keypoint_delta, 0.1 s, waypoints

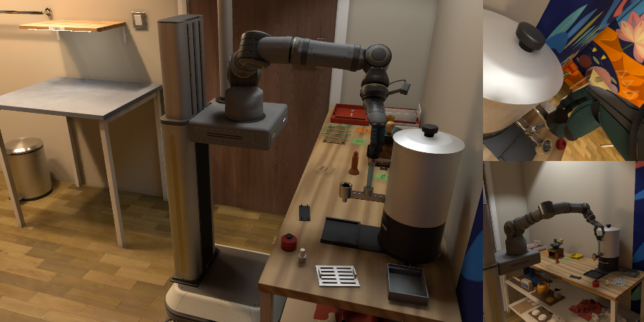R 319 400 939, 0 100 0, -23 0 -97, 22, tips 13 22 104, 20 57 105, 5 58 105. Base. Camera 661, 0 42 91, 100 1 0

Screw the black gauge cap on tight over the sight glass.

R499500500511501477492501521t502520494i498489497m500490497 B500500500
